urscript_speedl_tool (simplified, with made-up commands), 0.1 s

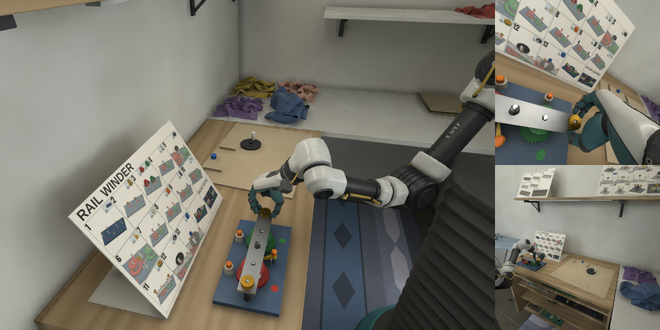R 52 562 646, 0 100 0, -87 0 50, 32, tips 14 23 124, 24 70 125, 6 70 125, -10 40 61, -21 39 55. Base. Camera 642, 0 54 84, 100 0 0

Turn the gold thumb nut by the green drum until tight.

speedl(in_tool([0.000, 0.005, 0.001, 0.01, -0.03, -1.96]), a=5)
rq_move(167)
set_thumb([0.000, 0.000, 0.000])
set_index([0.000, 0.000, 0.000])
set_middle([0.000, 0.000, 0.000])
set_ring([0.000, 0.000, 0.000])
set_little([0.000, 0.000, 0.000])
set_base([0.000, 0.000, 0.00])
